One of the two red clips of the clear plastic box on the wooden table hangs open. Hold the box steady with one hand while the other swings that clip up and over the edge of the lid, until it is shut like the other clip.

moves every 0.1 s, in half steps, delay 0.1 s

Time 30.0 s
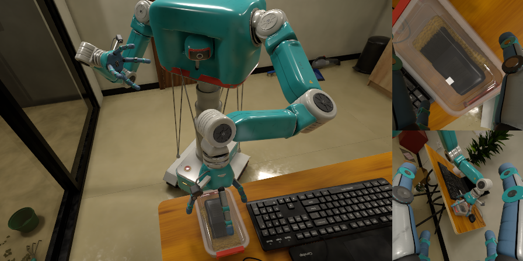C542 R444577419588507454454491412126t500427623i572500623m500572623r428500623e405623496 L506626319502595467402495480126t500573623i596500609m500427623r404500609e571588363

L502512498
L500508500
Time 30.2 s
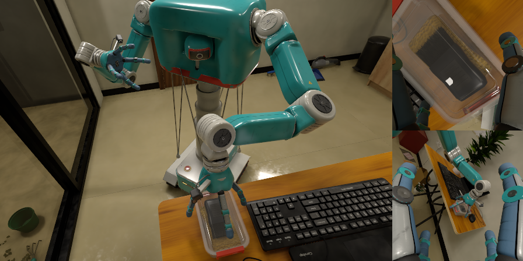C542 R444577419588507454454491412126t500427623i572500623m500572623r428500623e405623496 L506628318502594467402495480126t500573623i596500609m500427623r404500609e571589364

hold
hold
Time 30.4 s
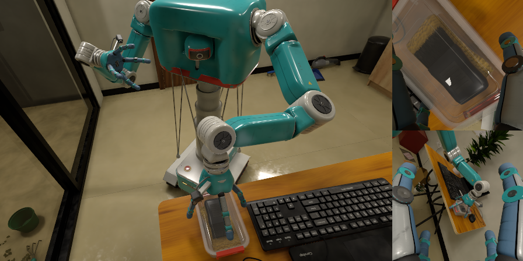C542 R444577419588507454454491412126t500427623i572500623m500572623r428500623e405623496 L506629318502594467402495480126t500573623i596500609m500427623r404500609e571589364

hold
Lt500491500m500509500
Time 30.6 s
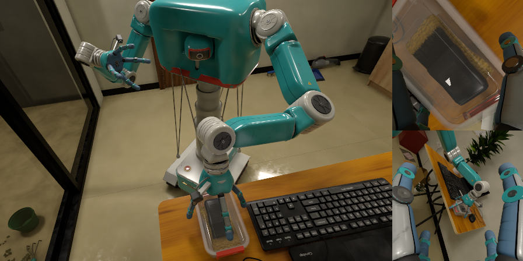C542 R444577419588507454454491412126t500427623i572500623m500572623r428500623e405623496 L506629318502594467402495480126t500573623i596500609m500427623r404500609e571589364

Lt500488500m500512500
Lt500489500m500511500
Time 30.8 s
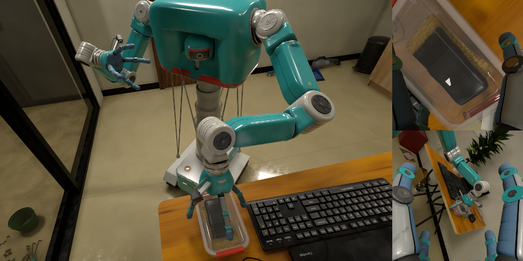C542 R444577419588507454454491412126t500427623i572500623m500572623r428500623e405623496 L506629318502594467402495480126t500571623i596500609m500429623r404500609e571589364

Lt500491499m500510499
Lt500493500m500511500
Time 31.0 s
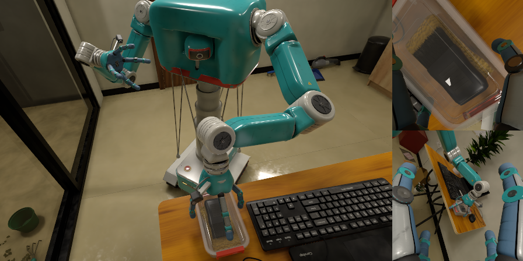C542 R444577419588507454454491412126t500427623i572500623m500572623r428500623e405623496 L506629318502594467402495480110t500562623i596500609m500438624r404500609e571589364

Lt500498500m500511500
Lt500509500m500512500
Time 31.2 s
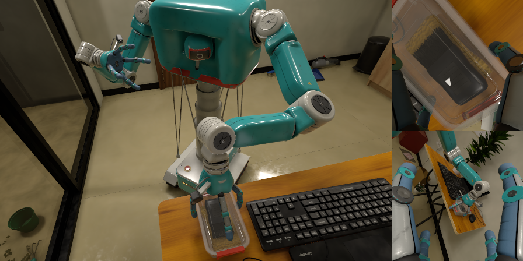C542 R444577419588507454454491412126t500427623i572500623m500572623r428500623e405623496 L506629318502594467402495480100t500557623i596500609m500444623r404500609e571589364

Lt500500501m500506500
Lt500483501i498500502m500520499r502500502
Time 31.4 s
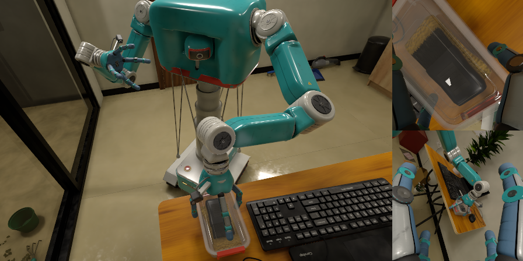C542 R444577419588507454454491412126t500427623i572500623m500572623r428500623e405623496 L506629318502594467402495480098t500562623i596500609m500450623r404500609e571589364

Lt500466498i495500504m500533493r505500504
R500498502 L502494502t500465496m500540489
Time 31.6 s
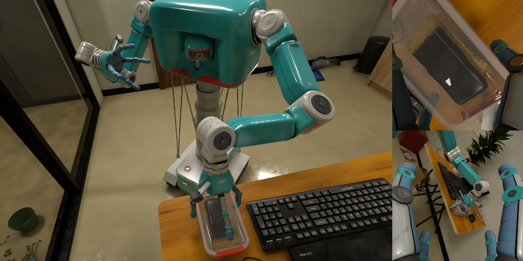C542 R444577419588507454454491412126t500427623i572500623m500572623r428500623e405623496 L506629318502594467402495480096t500560624i596500609m500451623r404500609e571589364

R500500500502500498500 L502488504i495500504m500545486r505500504
R498502498504500498500 L500478506t500470495i495500504m500546485r505500504
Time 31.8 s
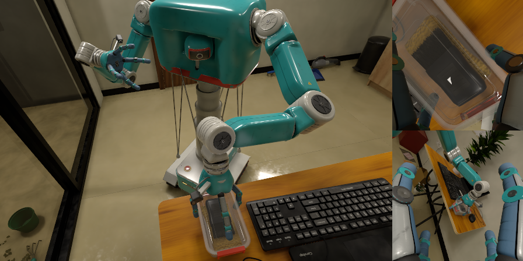C542 R444577419588507454454491412126t500427623i572500623m500572623r428500623e405623496 L506629318502594467402495480090t500553623i592500612m500450623r408500612e571589364

R498504498506500496500 L498464510i495500504r505500504
R496506498506500496500 L495452520500508500500i494500504r506500504
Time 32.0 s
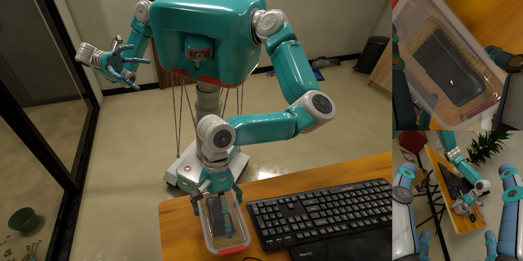C542 R444577419588507454454493411126t500427623i572500623m500572623r428500623e405623496 L506627318502594467402495480090t500552623i590500614m500449623r410500614e571588364

R496508498508502496500 L489440538500520500500
R496510496510502494500 L482446549500532500500
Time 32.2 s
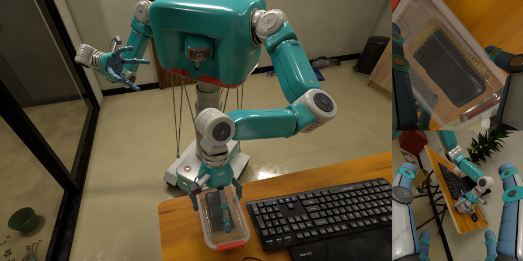C542 R444578419589506454454496411126t500427623i572500623m500572623r428500623e405623497 L505623320501594467402495482090t500552622i587500616m500449622r413500616e571587363

R494514494512500492500 L478462557500544500500t500472496i496500502m500547486r504500502
R492516492514500490500 L476476559500552500500i496500502r504500502
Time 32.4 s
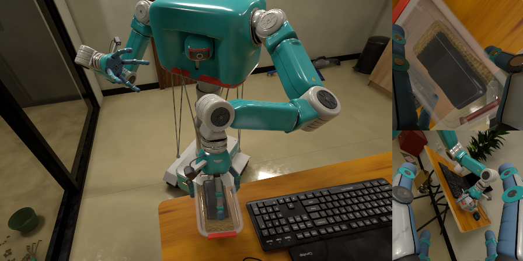C542 R443580418588506454453502412126t500427623i572500623m500572623r428500623e406623497 L503616327496594467400495498090t500552622i584500618m500449622r416500618e573584362

R490518490516502489500 L476482559500554500500i495500503r505500503e508504502
R490520490518502489500 L476484559500552500500e506504502
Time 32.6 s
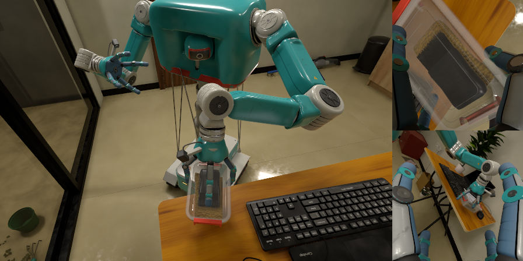C542 R442582417589506454454507412126t500427623i572500623m500572623r428500623e406624497 L500615332491594468401495513090t500552622i582500619m500449622r418500619e574584362

R490522490518502489500 L474486559500552500500i496500502r504500502
R490520490518502489500 L474484555500552502500i498500501r502500501
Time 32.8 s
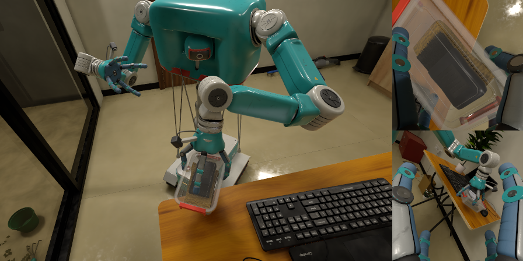C542 R441584416588505454453515413126t500427623i572500623m500572623r428500623e406624498 L498613338485594471406495532090t500552622i580500620m500449622r420500620e574584363

R488520490518502489500 L474484555500552502500
R490522490518502489500 L474484555500552500500
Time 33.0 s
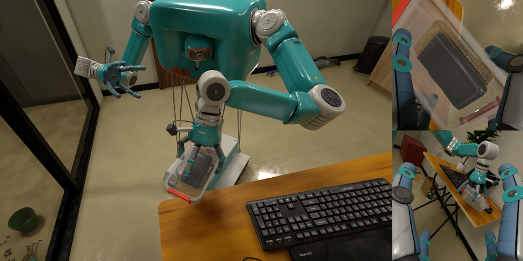C542 R439587414588504453454525415126t500427623i572500623m500572623r428500623e406624498 L494612345478594475416495555088t500551622i578500621m500449622r422500621e574584362

R490522490518500489500 L470484555500552500500
R490522490518500489500 L468484553500554500500
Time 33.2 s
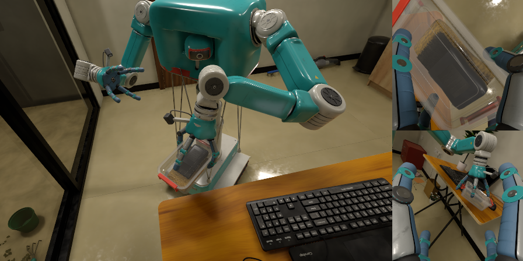C542 R438589413588504453454531417126t500427623i572500623m500572623r428500623e407624499 L492611350475594479425495566087t500550622i578500621m500450622r422500621e574583362

R488520490518502489500 L470484551500552500500
R488522490518502489500 L468484553502552500500
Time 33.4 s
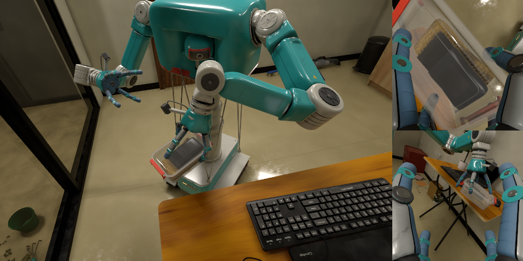C542 R437593411588503453456541420126t500427623i572500623m500572623r428500623e407624499 L487609357471594485444495583086t500550622i578500621m500450622r422500621e571582361

R490522490518502489500 L466484553502552502500
R490520490518502489500 L466486549500552502500e464504499
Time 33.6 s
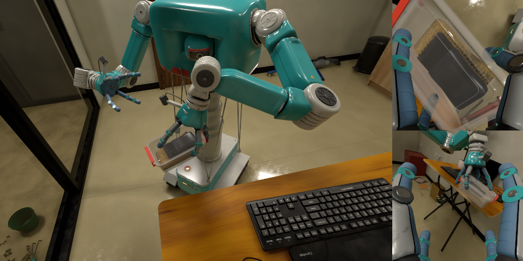C542 R436594410588502453457546422126t500427623i572500623m500572623r428500623e407625499 L484608362469595490457495590086t500550622i578500621m500450622r422500621e569582361

R490520490518502489500 L466484549500552500500
R490520490516500489500 L464484549500552500500
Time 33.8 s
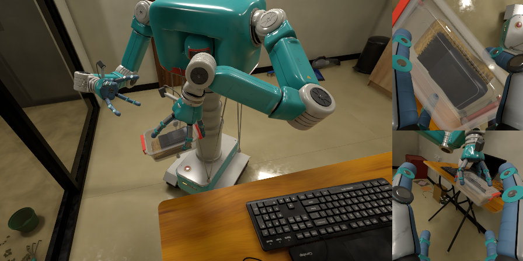C542 R435597409588502452459553426126t500427623i572500623m500572623r428500623e407625499 L481607367467594497475495597086t500550622i578500621m500450622r422500621e565582361

R492516492514500490500 L462484547500552500500
R494514494514502492500 L462484547500552502500
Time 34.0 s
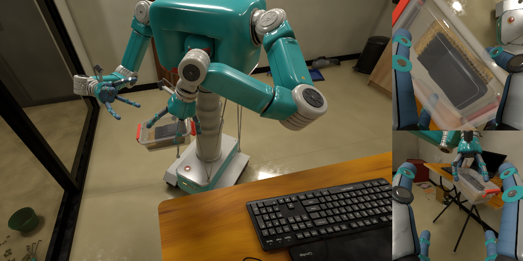C542 R433600408588501452462560430126t500427623i572500623m500572623r428500623e407625498 L477605373468595503495495600086t500550622i578500621m500450622r422500621e561582360

R494512494512502494500 L464484549500552502500
R496510496508500494500 L466486545500548502500
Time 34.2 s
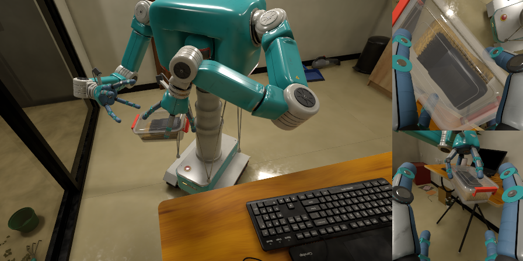C542 R433601407588500452463565433126t500427623i572500623m500572623r428500623e407624498 L472604378469595510515495599086t500550622i578500621m500450622r422500621e555581360

R496504498506500496500 L471488537500540500500
R498502498504500498500 L479490527500530500500
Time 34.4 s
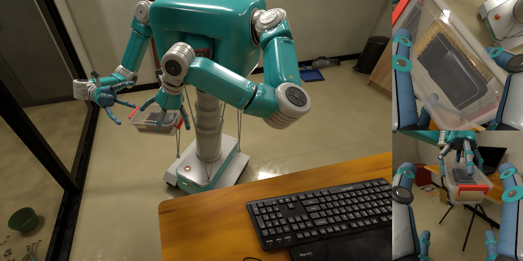C542 R432603406588500452465568436126t500427623i572500623m500572623r428500623e407624498 L468603384472594517537495593086t500550622i578500621m500450622r422500621e547579361

R498502498504500498500 L487492518500520500500
L494494512500510500500
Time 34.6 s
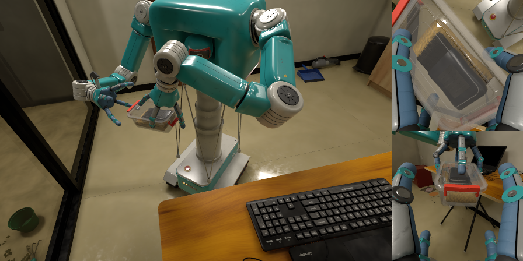C542 R432603406588500452465569437126t500427623i572500623m500572623r428500623e407624498 L466602386473594519544495590086t500550622i578500621m500450622r422500621e546579361

hold
R500498502
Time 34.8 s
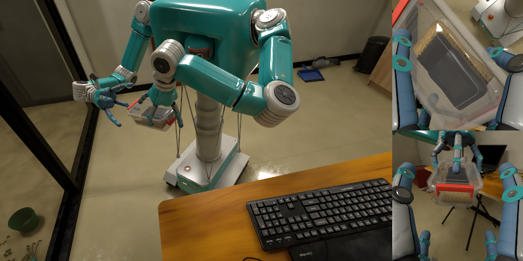C542 R431604406588500452466571438126t500427623i572500623m500572623r428500623e407624497 L465602387474595520548494587086t500550622i578500621m500450622r422500621e544579361

R500498502500502500500 L502496500500500502500
hold
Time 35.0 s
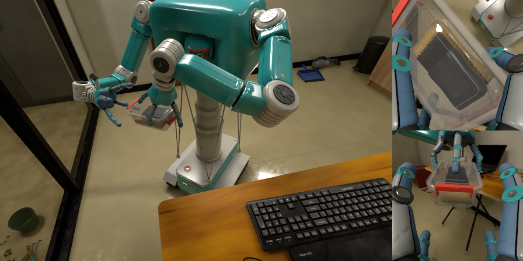C542 R431604406588500452466570438126t500427623i572500623m500572623r428500623e407624497 L465602387474595520548494587086t500550622i578500621m500450622r422500621e544579361

R502496502500500500500
hold
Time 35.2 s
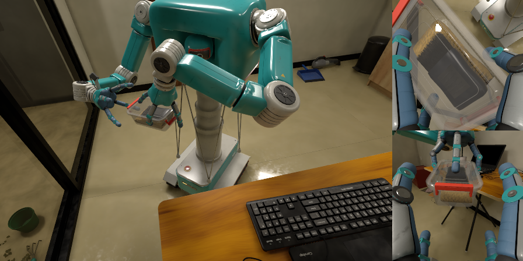C542 R431604406587500451465571438126t500427623i572500623m500572623r428500623e407624498 L465602387474594520548495587086t500550622i578500621m500450622r422500621e545579361

hold
R526512497498504486500t500507500i493500500m500493500r507500500
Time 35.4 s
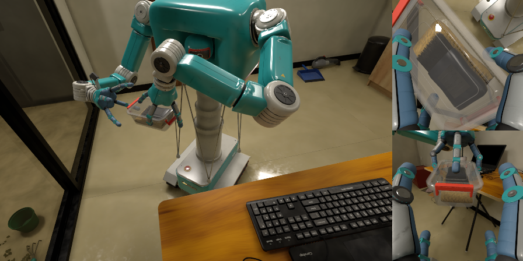C542 R431604406587500451465571438126t500427623i572500623m500572623r428500623e407624498 L465602387474594520548495587086t500550622i578500621m500450622r422500621e545579361

R552524490497506474500t500512500i488500500m500488500r512500500
R565516480497504480500t500511500i489500500m500489500r511500500
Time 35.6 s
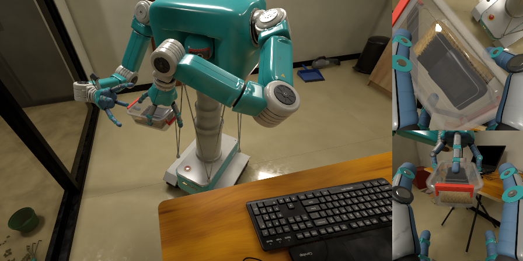C542 R433605405587497450468572438126t500429623i571500623m500571624r429500624e409626498 L465602387474594520548495587086t500550622i578500621m500450622r422500621e545579361

R563498470t500509499i490500499m500490499r510500499
R555490470t500506500i490500500m500490500r510500500
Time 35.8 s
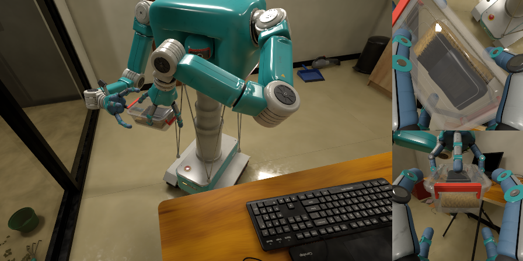C542 R440607403585488449473574438111t500438624i562500624m500562624r438500624e416629498 L465602387474594520548495587086t500550622i578500621m500450622r422500621e545579361

R547490476t500505500i489500500m500489500r511500500
R533492483t500505500i488500500m500488500r512500500
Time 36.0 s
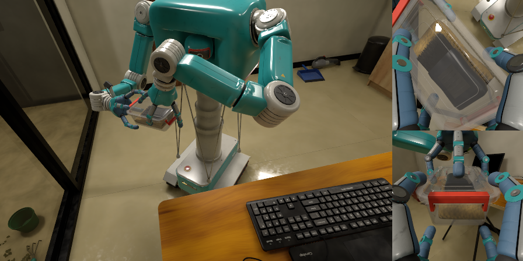C542 R447606399585488449473573438099t500443623i555500623m500555623r445500623e420629494 L465602387474594520548495587086t500550622i578500621m500450622r422500621e545579361

R520494489t500506500i489500500m500489500r511500500
R508496496t500508500i489500500m500489500r511500500
